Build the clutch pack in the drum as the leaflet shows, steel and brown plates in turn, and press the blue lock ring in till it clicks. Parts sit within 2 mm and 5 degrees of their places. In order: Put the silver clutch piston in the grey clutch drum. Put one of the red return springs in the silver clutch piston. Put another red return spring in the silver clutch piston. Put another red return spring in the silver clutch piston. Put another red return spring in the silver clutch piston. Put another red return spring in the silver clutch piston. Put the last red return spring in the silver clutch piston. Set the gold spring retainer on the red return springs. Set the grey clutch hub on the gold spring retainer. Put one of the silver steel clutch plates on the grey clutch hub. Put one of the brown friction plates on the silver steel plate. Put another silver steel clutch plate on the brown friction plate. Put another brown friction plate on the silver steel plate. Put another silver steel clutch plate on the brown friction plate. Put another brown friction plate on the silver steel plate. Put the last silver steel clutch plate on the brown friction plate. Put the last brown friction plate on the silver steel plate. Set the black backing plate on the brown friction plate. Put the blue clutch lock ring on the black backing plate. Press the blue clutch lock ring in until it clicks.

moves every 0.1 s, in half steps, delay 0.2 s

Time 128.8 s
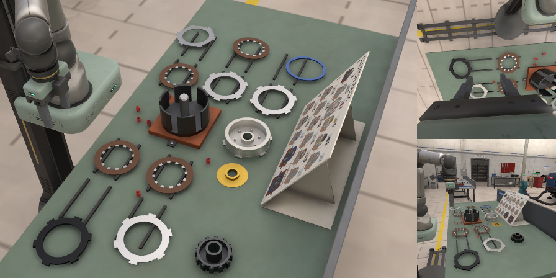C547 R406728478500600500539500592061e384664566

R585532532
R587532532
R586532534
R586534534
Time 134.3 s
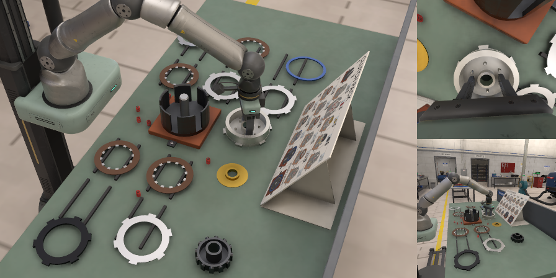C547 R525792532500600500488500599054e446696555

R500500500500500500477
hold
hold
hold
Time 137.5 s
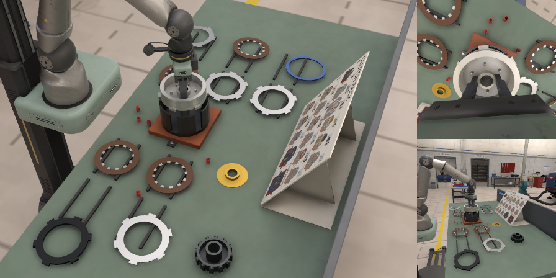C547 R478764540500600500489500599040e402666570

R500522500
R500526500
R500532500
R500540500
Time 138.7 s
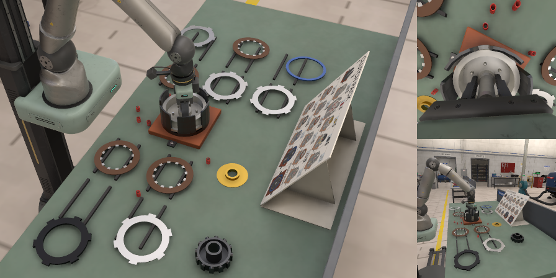C547 R478784540500600500489500599040e411670565

hold
hold
hold
hold
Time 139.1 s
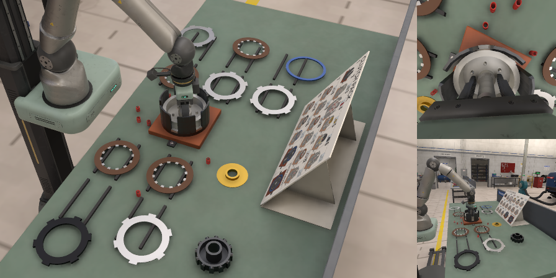C547 R478785540500600500489500599048e412670565

R500496500
R500482500e499482498
R500466500e500464500
R500456500e498456501
R498452501e496458501
R499454498e496458501
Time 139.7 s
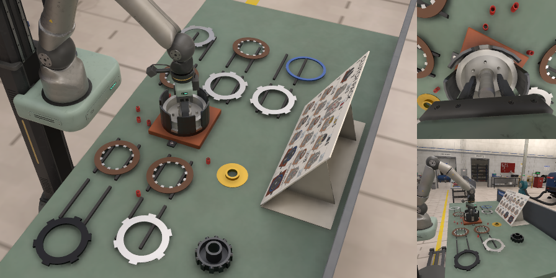C547 R478781540500600500489500599048e411666565

R500464500e502460499
R501478502e507468497
hold
hold
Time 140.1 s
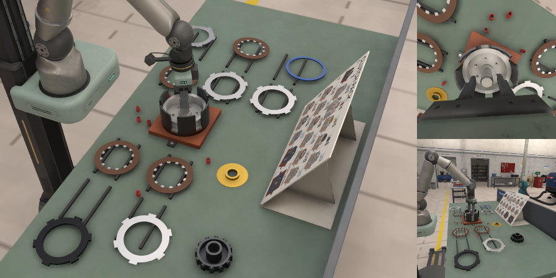C547 R478771540500600500489500599048e411657565

hold
hold
hold
R500486500
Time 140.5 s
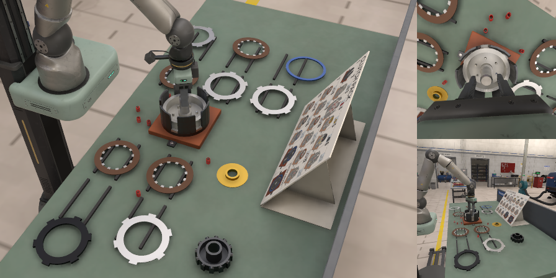C547 R478770540500600500489500599048e412655565

R497474500
R487474500500502500500
R474480500500504500479
R450490504500506500500
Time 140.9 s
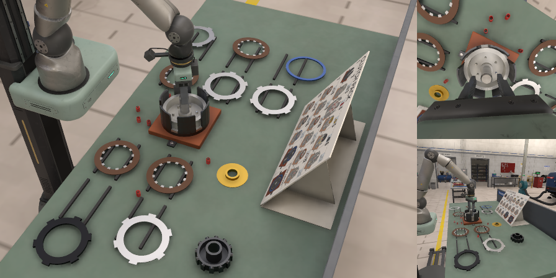C547 R478767540500600500489500599048e410654565

R427502505500508500500
R414520505500510500500
R408538504500510500500
R414554505500510500500
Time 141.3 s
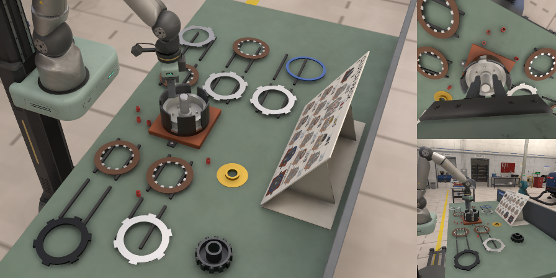C547 R467765540500600500493500600027e401651569

R426564503501510502500
R443558502501510502500
R458544503
R474526503500504500500
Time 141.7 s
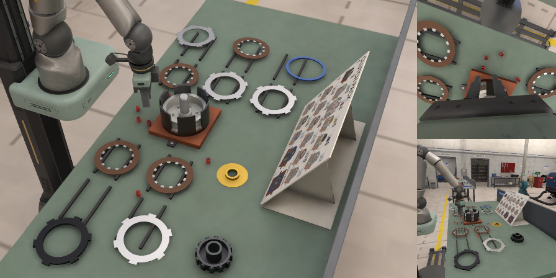C547 R448777542500600500501500600027e396650570

R487514500
hold
hold
R500500500
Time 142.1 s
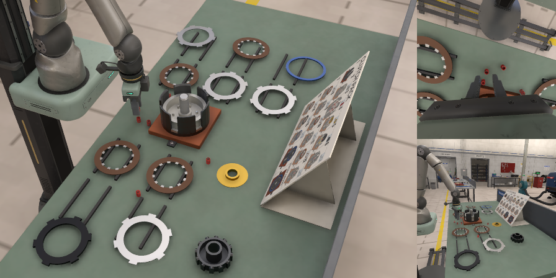C547 R442783542500600500505500600027e397650569

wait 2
R501508502
R501520502
R500532500
R500536500
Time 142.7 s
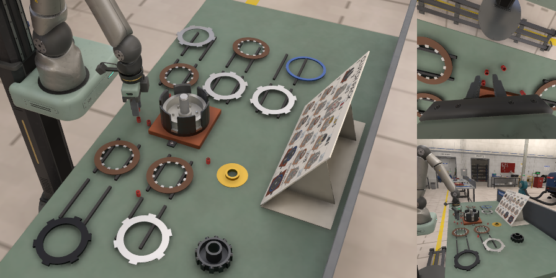C547 R442784542500600500505500600027e398651568

R500532500
R500524500
R500514500
R500506500
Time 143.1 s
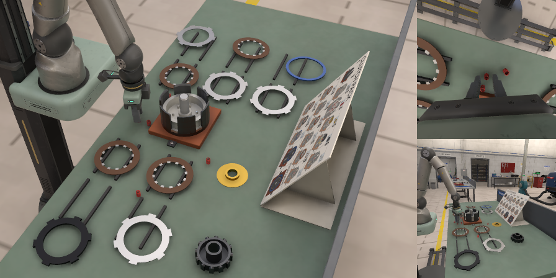C547 R442792542500600500505500600027e405653564

R500502500
hold
R500500500500500500480
hold
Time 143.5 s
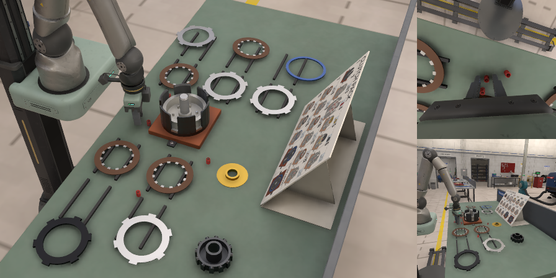C547 R442794542500600500505500600027e407654562

hold
hold
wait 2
R500488500
R503474500
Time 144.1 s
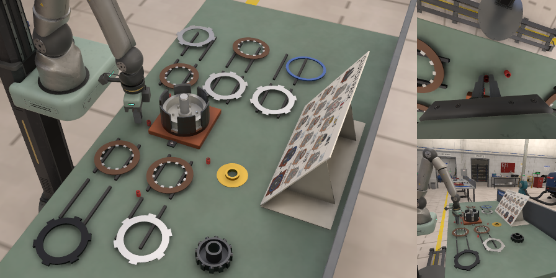C547 R442794542500600500505500600011e407654562

R510460500
R519452498
R530440496
R542430495
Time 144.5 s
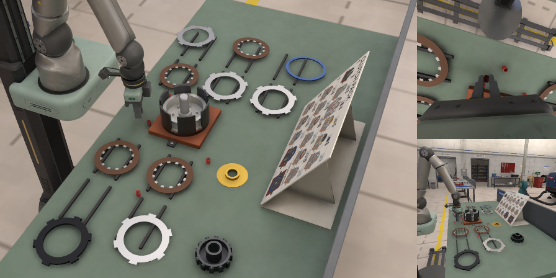C547 R443787542500600500505500600011e403652566

R549424494
R552426494
R559444494
R563468493
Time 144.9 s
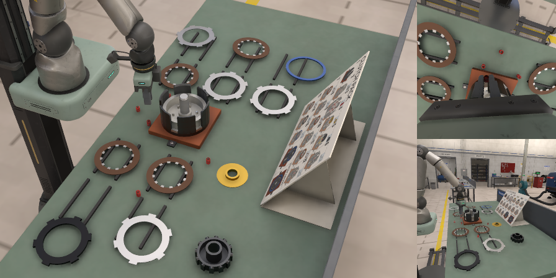C547 R453771541500600500505500600011e396650571

R559488494
R547498495
R530504496
R517506496
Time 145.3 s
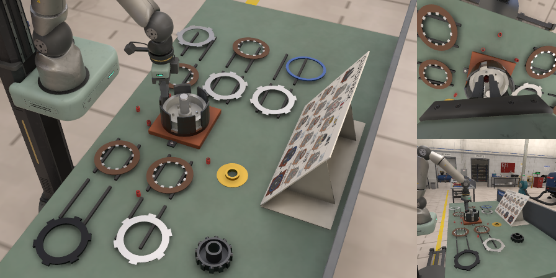C547 R466765539500600500505500600011e400651570

R507506499
hold
hold
hold
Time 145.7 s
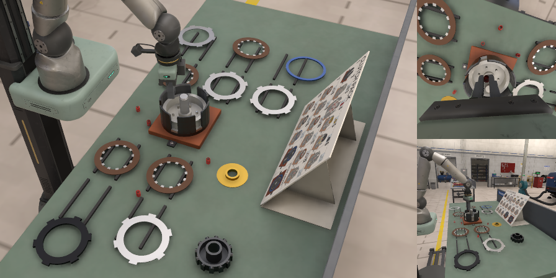C547 R469766539500600500505500600011e403652568

R499508498
R499520498
R500538500
R500550500
R500552500
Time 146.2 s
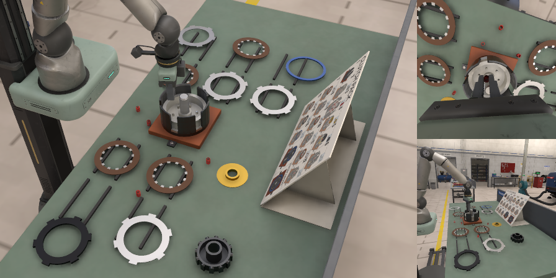C547 R469768539500600500505500600011e405652567

R500546500
R500536500
R500524500
R500516500
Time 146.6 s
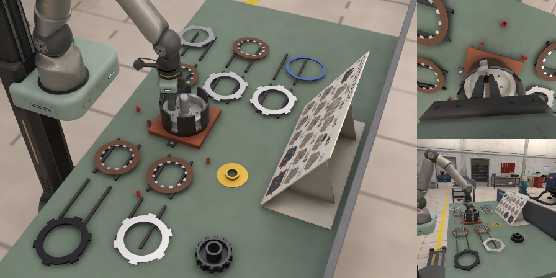C547 R469779539500600500505500600011e411655564

R500512500
R500510500
R500506500500500500510
R500502500500500500508
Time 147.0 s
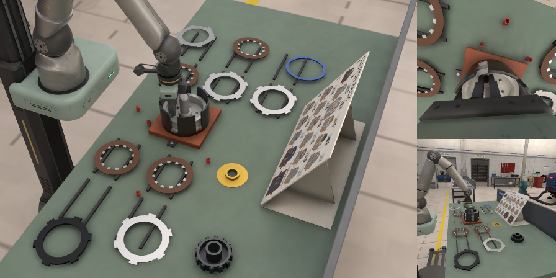C547 R469783539500600500505500600011e414656562

hold
hold
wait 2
R500484500
R500466500
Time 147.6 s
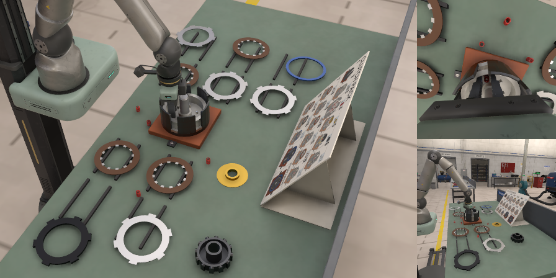C547 R469784539500600500505500600019e415657562

R500440500
R500422500
R486430501500504497500
R472456500499510493500
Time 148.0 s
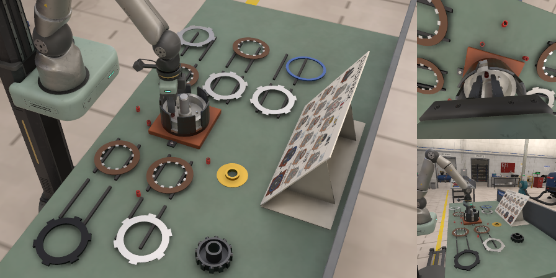C547 R469776539500600500505500600019e410654565

R448488498498512491500
R428516499498512491508
R432544498500512490500
R450562499500514490500
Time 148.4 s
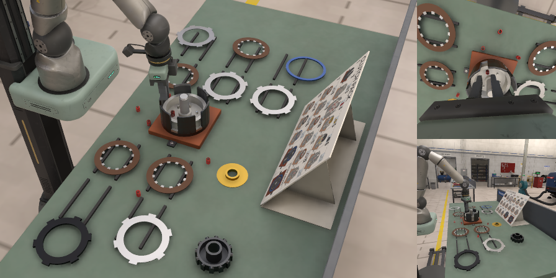C547 R462766539505600499511500599019e397650571

R469560499498512491500
R482548499498508494500
R490530500
R497516500
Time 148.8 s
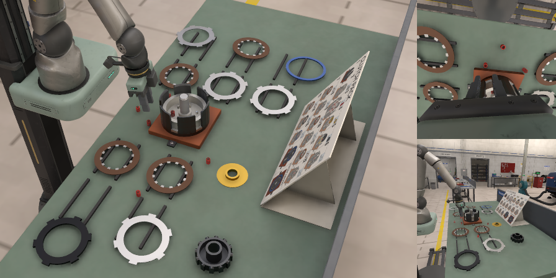C547 R451778539512599498520500598027e395650570

R497506500
hold
R500500500
hold
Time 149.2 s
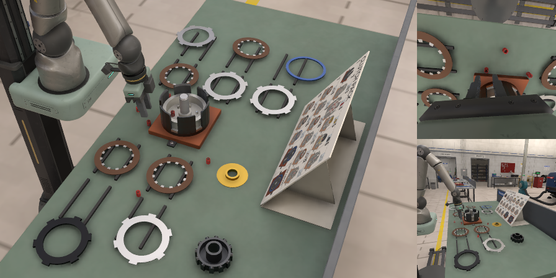C547 R449782539513599497522500598027e397650568

hold
R500510500
R500520500
R500532500
R500536500
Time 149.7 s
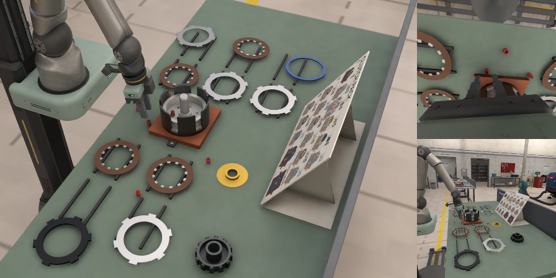C547 R449783539513599497522500598027e398651568

R502532499
R500522500
R501514502
R501508502
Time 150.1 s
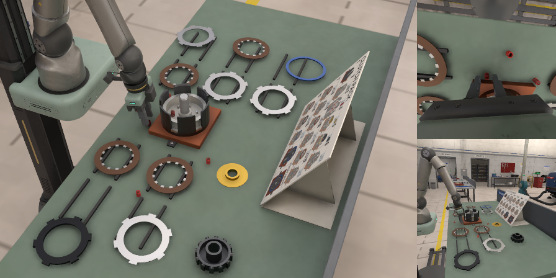C547 R449791538513599497522500598027e404653563

hold
hold
R500500500500502500480
hold
hold
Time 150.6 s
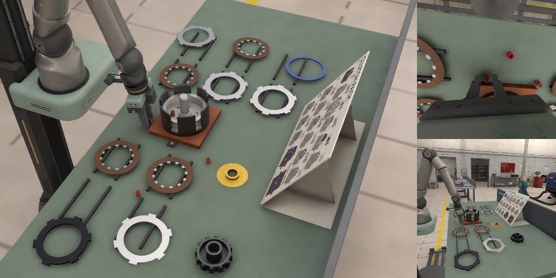C547 R449792539513599497522500598027e406654562

hold
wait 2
R500484500
R500464500500498500500
R504442499499494498500
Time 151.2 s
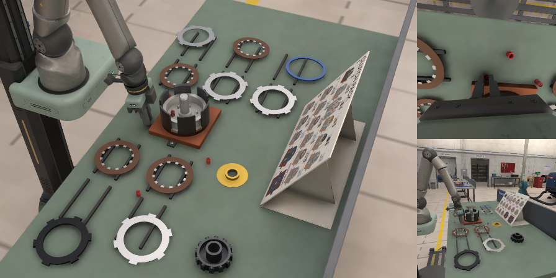C547 R449792539513599497522500597011e406654562

R512424498500488500500
R517410502500486500500
R525408503500484500500
R545424505501482502500
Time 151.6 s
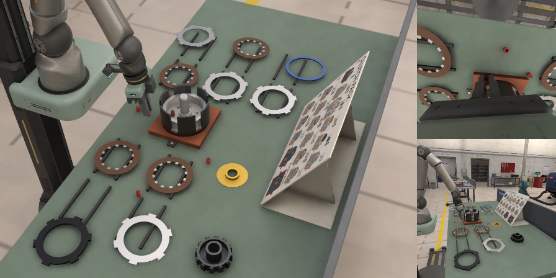C547 R451780538514599497518500598011e396650569

R568446505501484502500
R586468505500484500500
R596482505500484500500
R591494504500484500500
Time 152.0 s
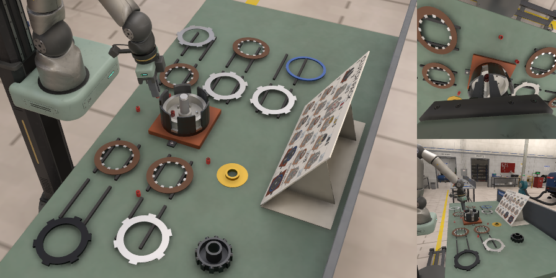C547 R460763539513599499505500600011e390649574

R578504504500486497500
R558510505500490497500
R541514503500494500500
R524514501500496500500
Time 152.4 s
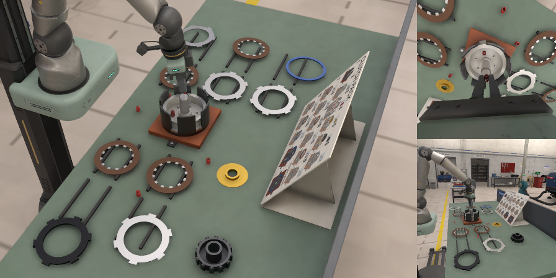C547 R480761540513599501493500600011e403652568

R510512500500496500500
R504508499
hold
hold
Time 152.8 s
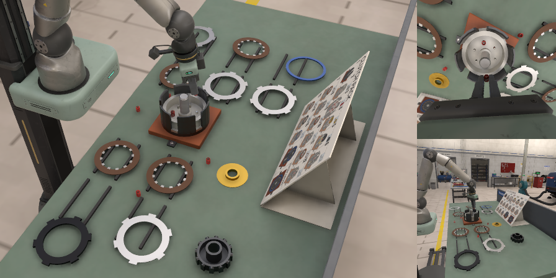C547 R486764541513599502489500599011e409654566

hold
R498508501
R498520501
R500538500
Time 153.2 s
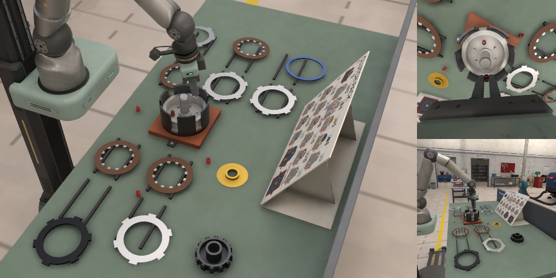C547 R486765541513599502489500599011e409654565

R500550500
R500552500
R500546500
R500534500
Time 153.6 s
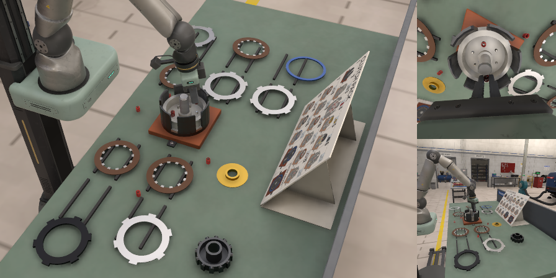C547 R486772541513599502489500599011e413656563

R500524500
R500518500
R500514500
R498510501
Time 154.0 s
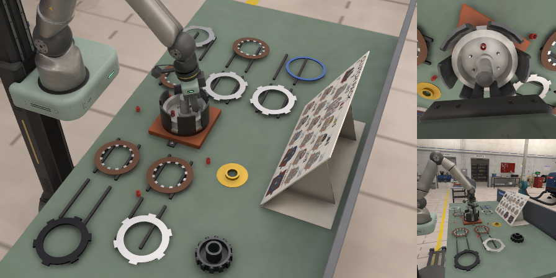C547 R486781541513599502489500599011e418658561

R498506501500500500510
R500502500500500500508
hold
hold
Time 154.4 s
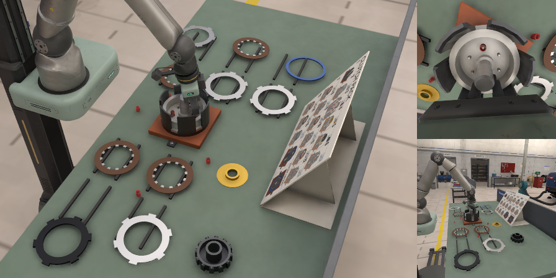C547 R486783541513599501489500599021e419659560

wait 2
R500486500
R500468500
R500440500
R497422500
